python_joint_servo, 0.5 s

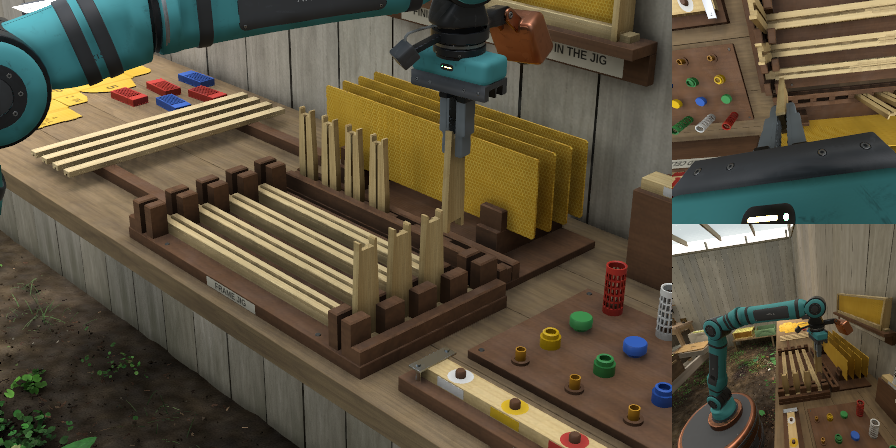R joints 36 16 71 0 92 -27, 674 -449 1037, 0 1 -100, 17 99 1, 9. Base. Camera -499 -1037 1550, 76 50 -43, 54 -84 -2
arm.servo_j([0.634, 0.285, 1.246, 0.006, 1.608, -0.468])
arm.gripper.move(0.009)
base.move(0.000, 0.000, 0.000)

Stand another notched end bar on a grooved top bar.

arm.servo_j([0.671, 0.281, 1.274, 0.003, 1.584, -0.375])
arm.gripper.move(0.000)
